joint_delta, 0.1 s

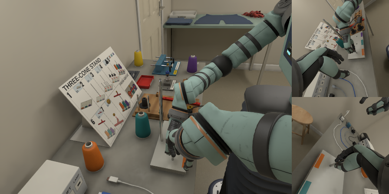R joints 52 0 -56 75 62 -70 12, 400 186 64, 4 1 -100, 24 97 2, 1, tips 12 32 104, 20 45 105, 5 46 105. L joints 60 108 -77 129 117 -33 -17, 358 322 202, -1 0 -100, -66 75 0, 32, tips 13 -17 105, 20 -62 106, 5 -62 105. Torso joints 301. Base. Camera 325 627 587, 28 -78 -55, -95 -29 -7

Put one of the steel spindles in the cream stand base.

R496499498497496506496499t500503499i500499500m500498499 L500500500500500500499500t500500500i500500500m500499500 B500500500
